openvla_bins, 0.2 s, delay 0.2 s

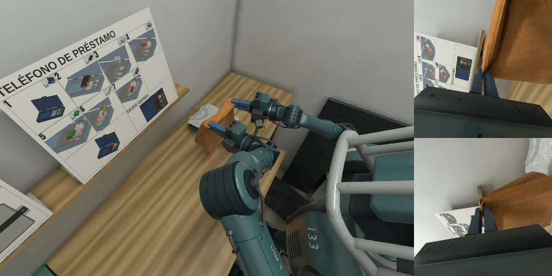R 104 -132 785, -91 -27 31, 6 66 75, 7. L 18 -41 715, -77 -44 46, 7 65 76, 6. Base. Camera 825, 0 -62 -79

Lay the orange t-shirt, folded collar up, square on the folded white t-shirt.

128 128 128 128 128 128 18 128 128 128 128 128 128 17 134 102 128
